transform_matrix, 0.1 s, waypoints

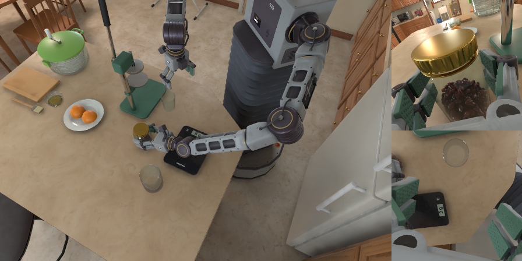R 539 108 251, -1 1 -100, -94 -35 0, 110. L 753 219 72, 71 -66 -25, -68 -73 0, 78. Camera 719 865 1056, -17 -51 -84, -95 32 0
right matrix: 0.352 -0.936 -0.008 0.539 -0.936 -0.353 0.008 0.108 -0.011 0.005 -1.000 0.251; gripper: 0.110
left matrix: 0.181 -0.681 0.710 0.753 -0.168 -0.732 -0.660 0.219 0.969 0.000 -0.247 0.072; gripper: 0.078

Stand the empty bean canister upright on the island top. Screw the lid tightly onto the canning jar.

right matrix: 0.352 -0.936 -0.014 0.539 -0.936 -0.352 0.008 0.107 -0.013 0.010 -1.000 0.251
left matrix: 0.183 -0.681 0.708 0.753 -0.175 -0.732 -0.659 0.219 0.967 -0.003 -0.253 0.072; gripper: 0.112
